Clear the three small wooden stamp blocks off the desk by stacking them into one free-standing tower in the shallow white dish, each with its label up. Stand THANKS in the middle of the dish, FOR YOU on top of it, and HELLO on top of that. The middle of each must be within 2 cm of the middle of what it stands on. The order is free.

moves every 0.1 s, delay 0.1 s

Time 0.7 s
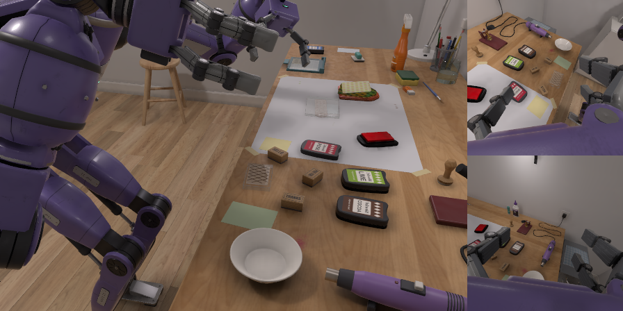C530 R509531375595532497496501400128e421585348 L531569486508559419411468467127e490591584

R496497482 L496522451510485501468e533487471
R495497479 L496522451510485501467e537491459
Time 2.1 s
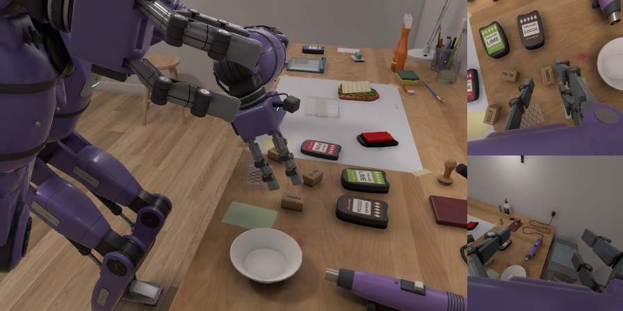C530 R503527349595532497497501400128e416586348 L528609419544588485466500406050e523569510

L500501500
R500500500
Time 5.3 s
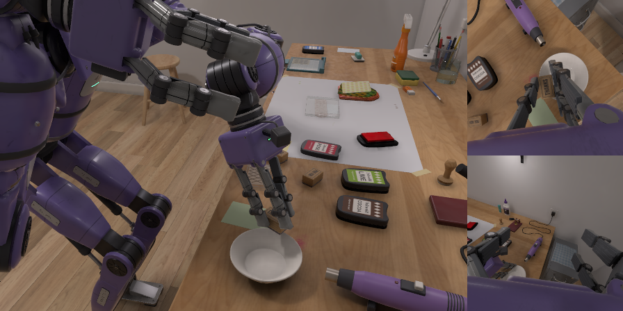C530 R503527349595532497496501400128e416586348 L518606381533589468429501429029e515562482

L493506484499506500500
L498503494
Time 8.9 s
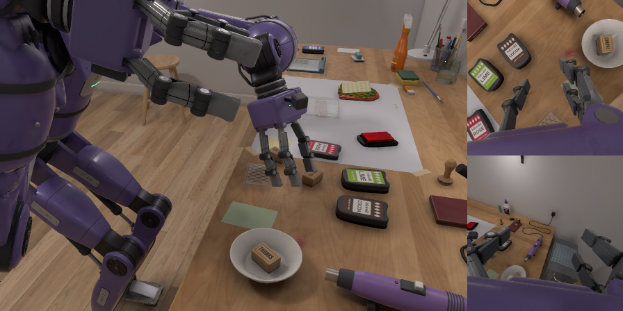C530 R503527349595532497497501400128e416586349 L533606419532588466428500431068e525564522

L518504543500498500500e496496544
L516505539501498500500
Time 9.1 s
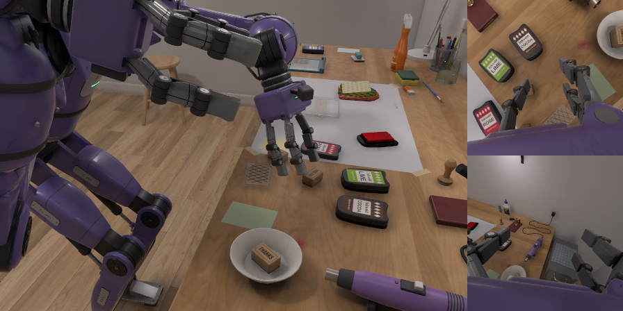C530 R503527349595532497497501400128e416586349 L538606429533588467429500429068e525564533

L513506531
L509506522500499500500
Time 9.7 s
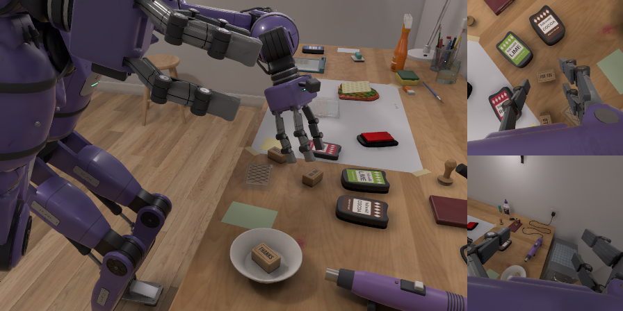C530 R503527349595532497496501400128e416586349 L544609444534588468431500428068e522563548

L503510497501500500495
L507519494
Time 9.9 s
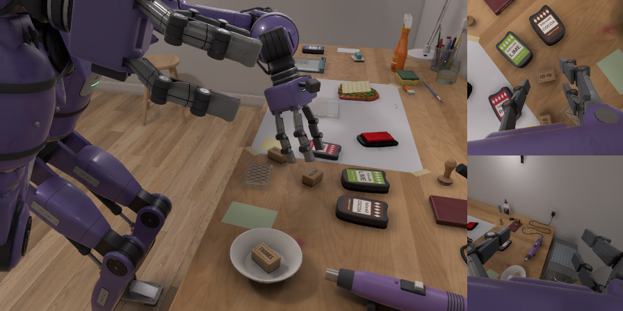C530 R503527349595532497496501400128e416586349 L544609444534588468431500428068e522563548

L508523492
R500500500 L507520492
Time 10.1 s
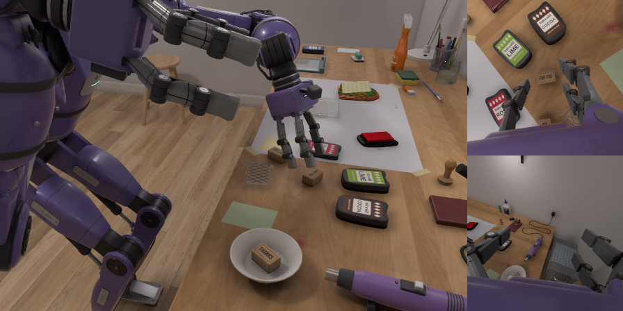C530 R503527349595532497496501400128e416586349 L545613443534589469431500428064e522565546

L506516494
L504511497
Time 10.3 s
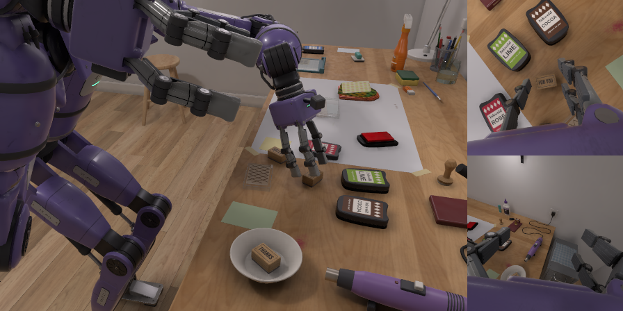C530 R503527349595532497496501400128e416586349 L547618441534589469431500428063e522568544

L502505498
L501501499500499500500
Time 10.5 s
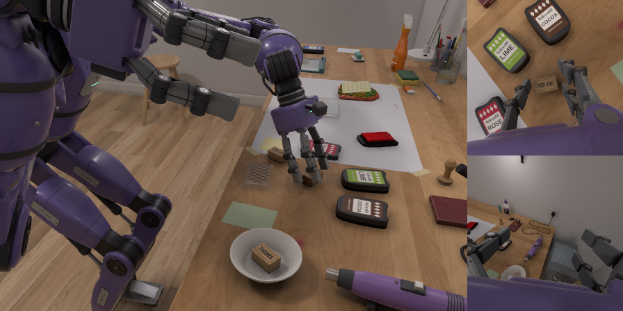C530 R503527349595532497496501400128e416586349 L548620440533589469431500428063e522569543

hold
L500500500500500500500
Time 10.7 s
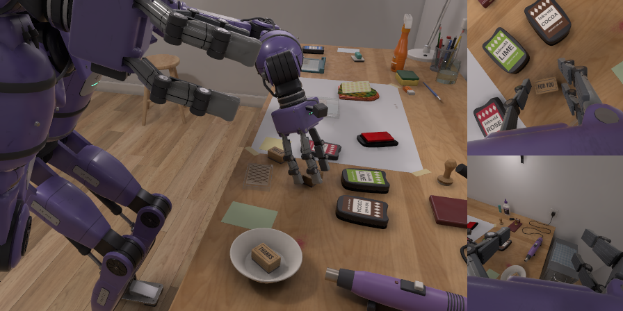C530 R503527349595532497496501400128e416586349 L548621440534589469431500427063e522570543

L500500500500500500460
L500500501500500500460
L500500500500500500460
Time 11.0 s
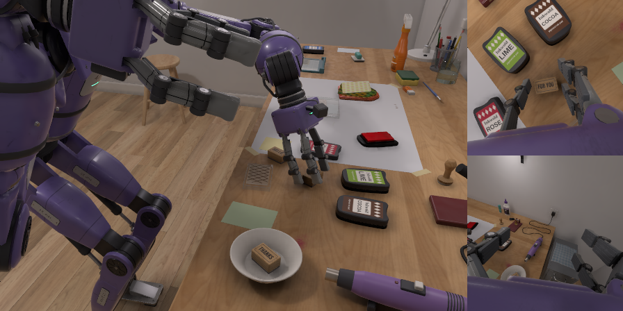C530 R503527349595532497496501400128e416586349 L548621440534589469432500427063e522570543

hold
L500500500500500500460
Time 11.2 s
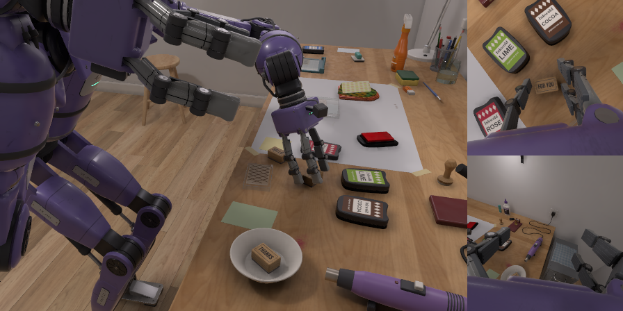C530 R503527349595532497496501400128e416586349 L548621440534589469431500427055e522570543

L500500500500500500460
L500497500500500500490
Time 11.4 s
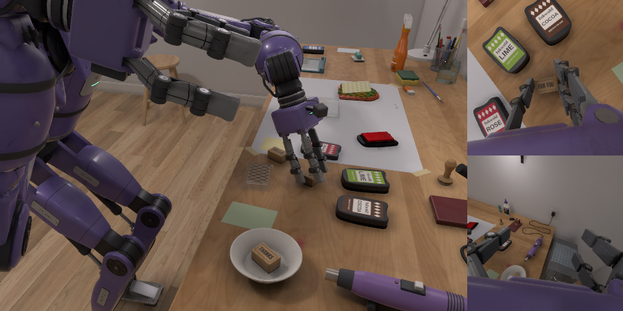C530 R503527349595532497496501400128e416586349 L548621440534589469431500427047e522570543

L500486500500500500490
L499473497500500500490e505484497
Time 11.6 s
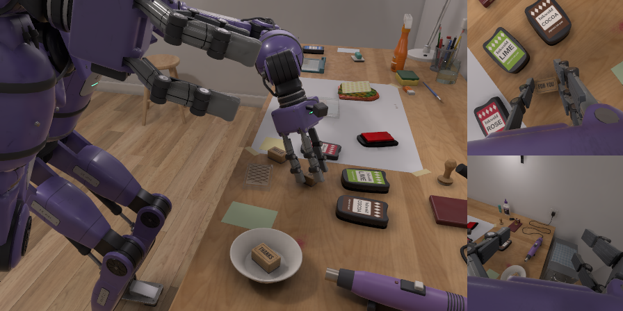C530 R503527349595532497496501400128e416586349 L548620440533589469431500427047e522569543

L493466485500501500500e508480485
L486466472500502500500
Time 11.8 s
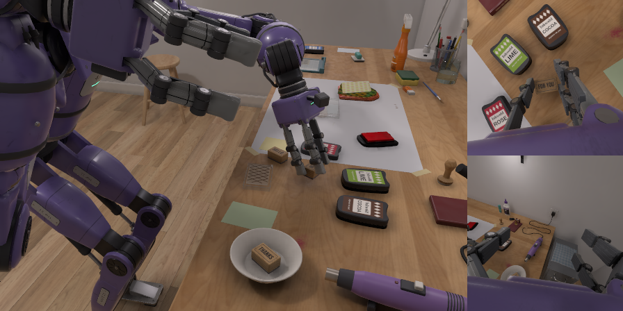C530 R503527349595532497496501400128e416586349 L547613438534589469431500427047e523566542

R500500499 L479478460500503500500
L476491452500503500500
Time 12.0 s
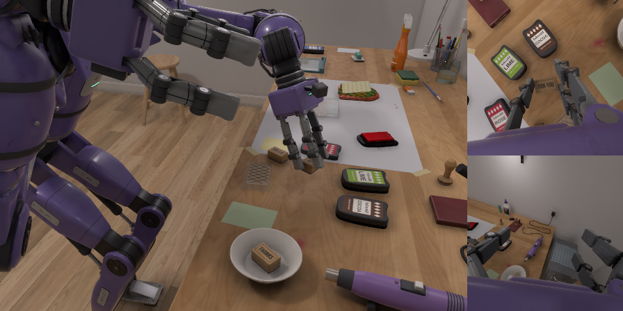C530 R503526349595532497496501400128e416586348 L544606431533589468430500429048e525562537

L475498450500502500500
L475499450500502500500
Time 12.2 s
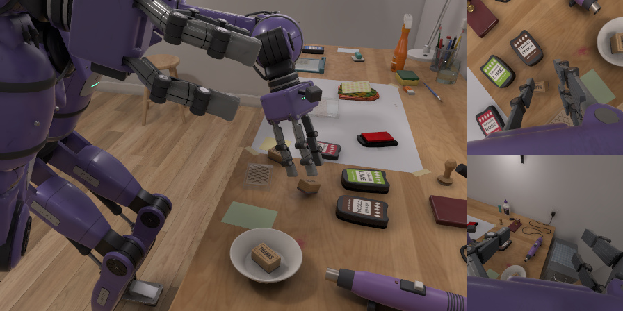C530 R503526349595532497496501400128e416586348 L538605420532589468429500430043e526562526

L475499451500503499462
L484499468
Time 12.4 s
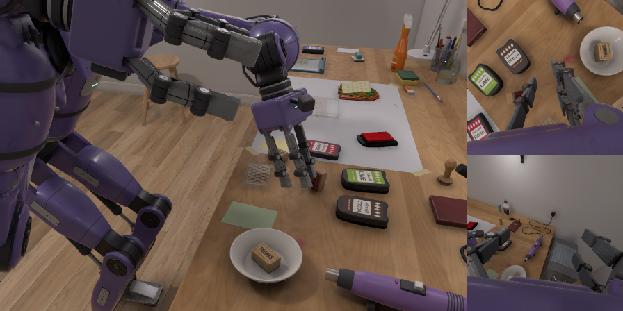C530 R503527349595532497496501400128e416586348 L534605412531589468428500431037e525563514

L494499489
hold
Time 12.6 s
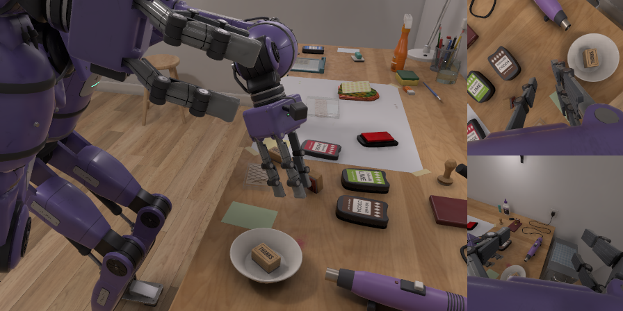C530 R503527348595532497496501400128e416586348 L530604403532589468427501432036e524562506

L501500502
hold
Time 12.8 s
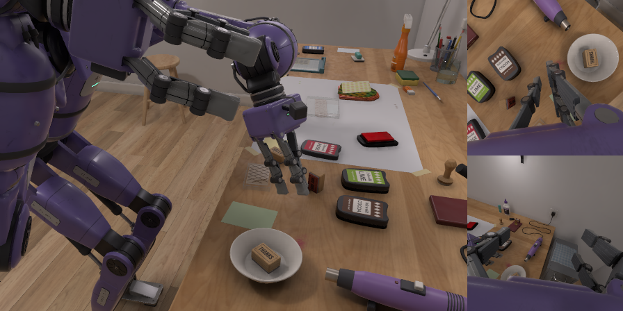C530 R503526349595532497496501400128e416586348 L530604403532589467427501432018e524562506

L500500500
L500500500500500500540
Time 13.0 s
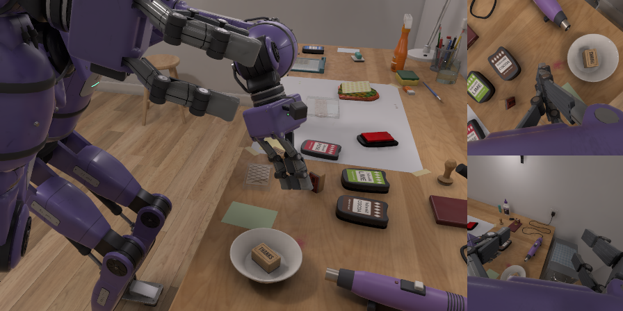C530 R503527348595532497496501400128e416586348 L530604403532589467427501432000e524562506

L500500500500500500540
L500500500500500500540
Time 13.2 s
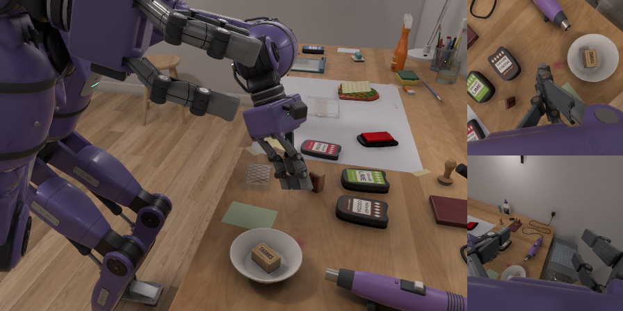C530 R503526349595532497496501400128e416586348 L530604404532589467427501432000e524562506

L500500500500500500540
L500500500500500500540
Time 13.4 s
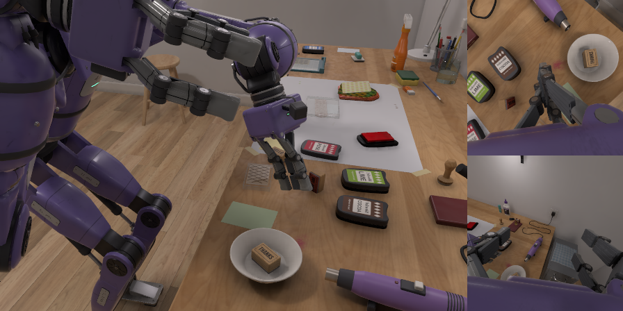C530 R503527349595532497496501400128e416586348 L530604403532589467427501432000e524562506

L500500500500500500540
L500500500500500500540
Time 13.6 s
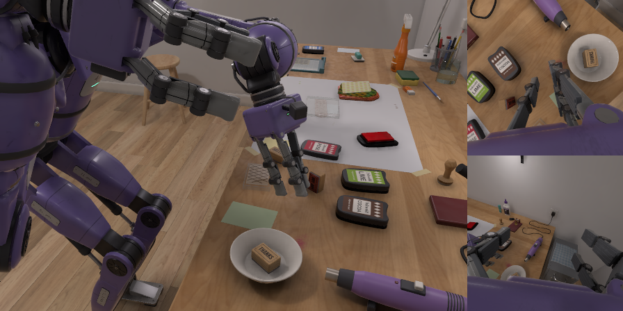C530 R503526349595532497496501400128e416586348 L530604404532589467427501432038e524562506

hold
hold
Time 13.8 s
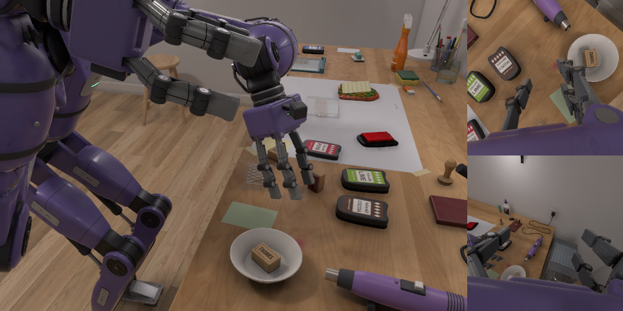C530 R503526349595532497496501400128e416586348 L530604404532589467427501432066e524562506

hold
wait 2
L500490500501499501476
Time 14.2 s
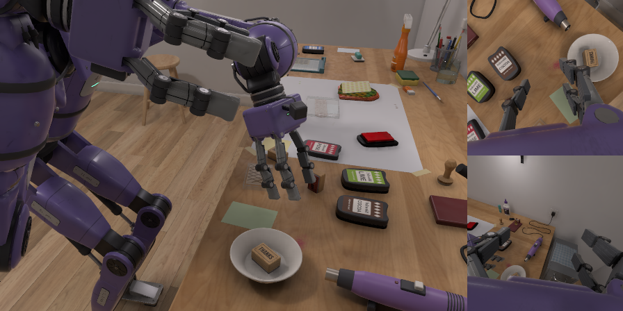C530 R503527349595532497496501400128e416586348 L530604404532589467427501432068e524562506

L501480501502496502500
L502478504504492504500
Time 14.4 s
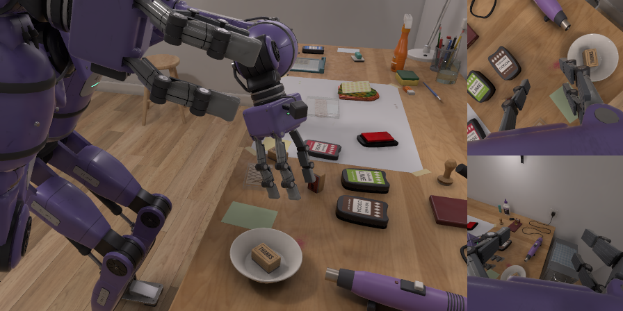C530 R503527349595532497496501400128e416586348 L530603404531589468427501432068e524561506

L505484507507488507500
L509489511508486509500
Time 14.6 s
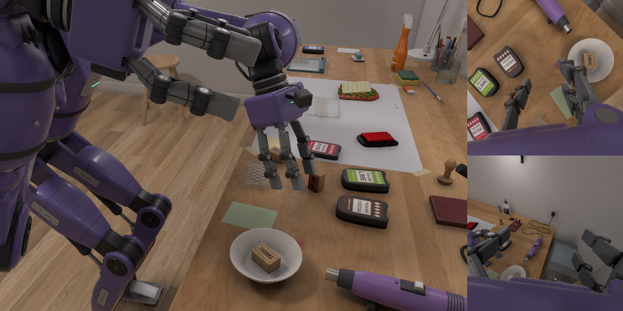C530 R503526349595532497496501400128e416586348 L530599404531590470430501429061e524558504

L511494514507486510500
L512498515506486510500
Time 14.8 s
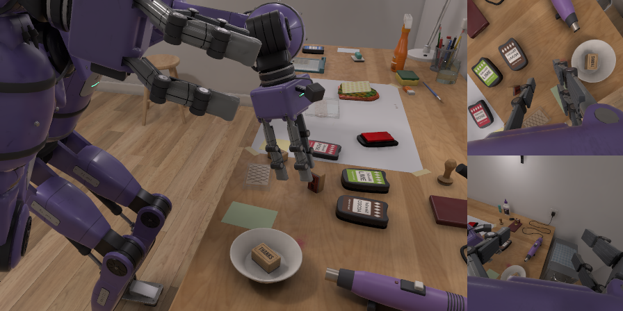C530 R503527348595532497496501400128e416586348 L532595407527594481439501421044e524555501

L512500516506486510500
L512501515506486510500e500493498
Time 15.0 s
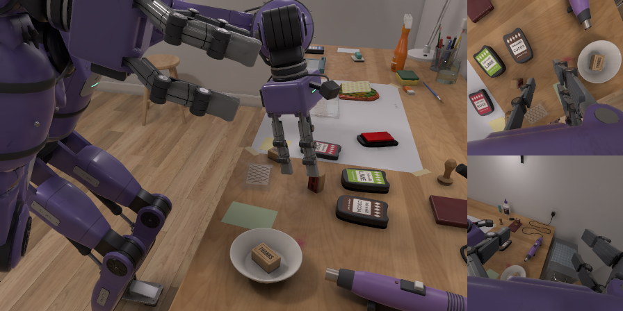C530 R503527349595532497496501400128e416586348 L534594409522596486446500416044e524554500

L512502515505486510500e501488500
L512501516504485510500e502488502
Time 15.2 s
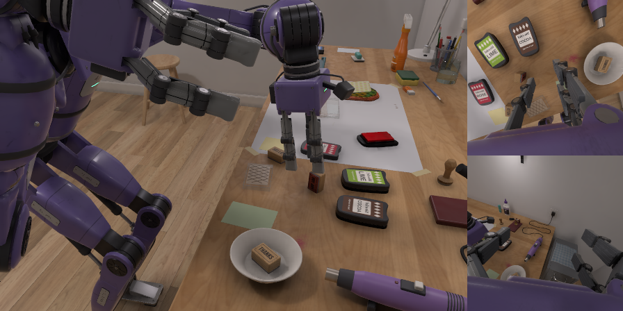C530 R503527349595532497496501400128e416586348 L537595414514599494457500409044e524553499

L512501516504485510500e501490503
L513501515503486511500e501491504
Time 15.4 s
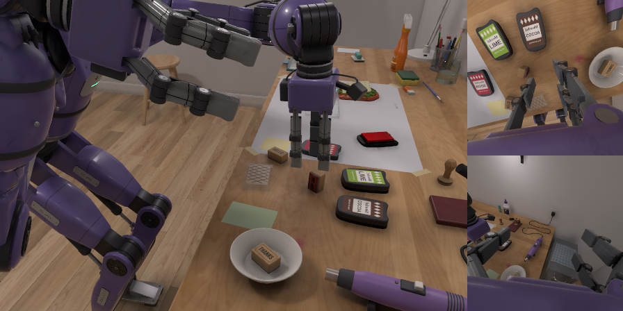C530 R503526348595532497496501400128e416586348 L539595416508600497465500406044e524550500

L513501514502486511500e501494503
L512502515502486511500
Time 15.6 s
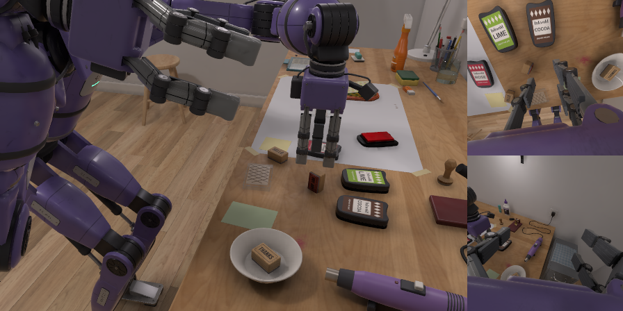C530 R503526349595532497496501400128e416586349 L543595420498600501479501402044e524548500

L511502515501486511500
L511503515500486511500e502499507
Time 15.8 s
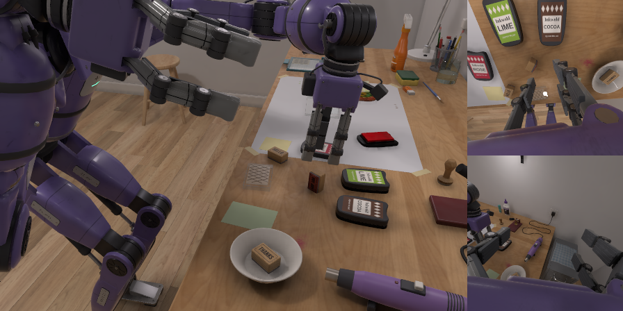C530 R503526349595532497496501400128e416586349 L545596424489599502490501401044e524548501

L512504514500486511500e502495506
L512504514499486511500
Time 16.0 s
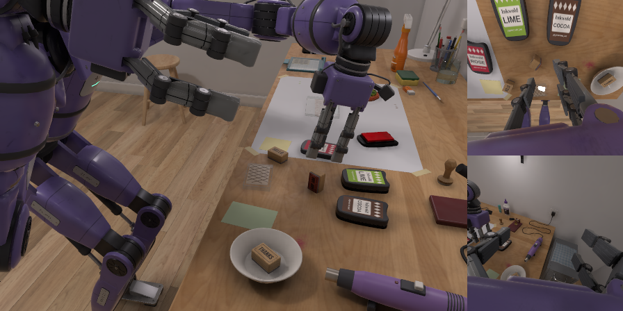C530 R503527349595532497496501400128e416586349 L548596427480598500500500400044e525548502

L511507514499486511500
L511509513498486511500
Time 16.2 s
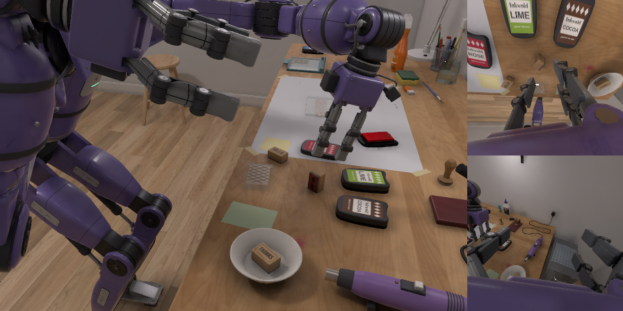C530 R503527348595532497496501400128e416586348 L550597430472596497511500401044e525548504

L510510512497486511500
L510511512496486511500
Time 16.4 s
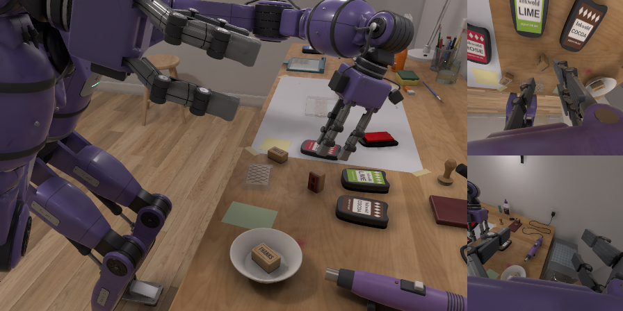C530 R503526349595532497496501400128e416586348 L552599432466594494519501402044e525550505

L509512511496486511500
L508513510496486511500
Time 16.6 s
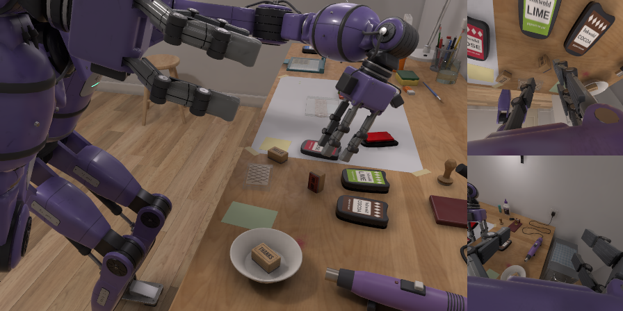C530 R503526349595532497496501400128e416586348 L555601436457589485532500405044e526553508

L507514509495486510500
L507515508495486509500
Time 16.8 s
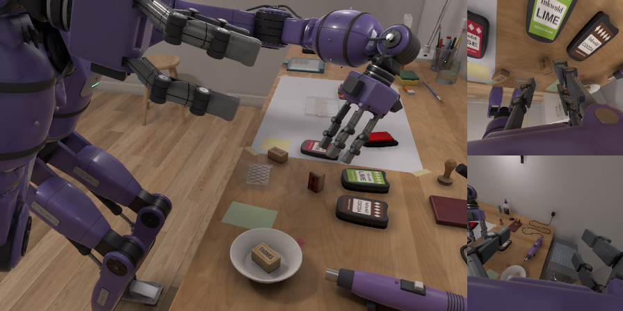C530 R503526349595532497496501400128e416586348 L557604438452585478543500410044e526556510

L506514507495487508500
L503508504497492505500
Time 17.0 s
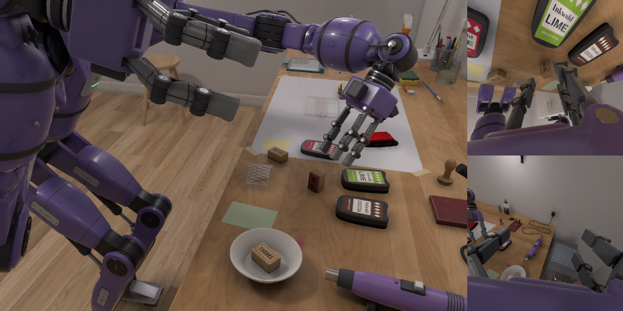C530 R503526349595532497496501400128e416586348 L558608440449580469552500415044e526560513

L501503501
hold
